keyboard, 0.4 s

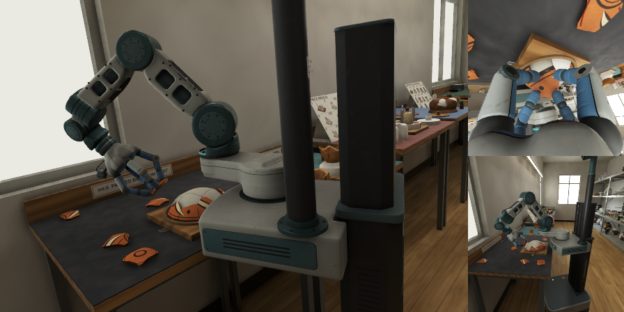R -272 264 906, 67 75 0, 65 -58 48, 40, tips 0 -29 156, 32 0 157, 0 31 156, -31 0 157. Base. Camera 371, -2 22 98, 99 11 0

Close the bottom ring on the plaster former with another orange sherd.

> d28 f21 s8 i9 e10 l4 x15
